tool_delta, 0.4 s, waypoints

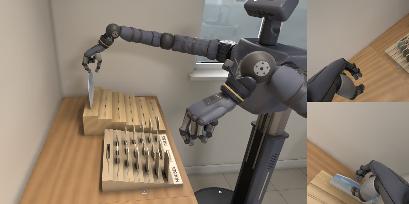R -288 410 1156, -1 100 -1, -99 -1 -14, 20, tips 15 29 124, 23 64 125, 6 64 125, -10 40 66, -21 39 59. L 132 346 496, 0 100 0, 99 0 15, 19, tips 15 -30 124, 24 -64 125, 7 -64 125, -10 -40 66, -21 -39 60. Base. Camera 1549, 2 45 89, 100 -6 0

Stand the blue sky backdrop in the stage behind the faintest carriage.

R445523507500499499499t500500500i500500500m500499500r500500500l500500500 L500500500t500500500i500501500m500500500l499500500 B500500500
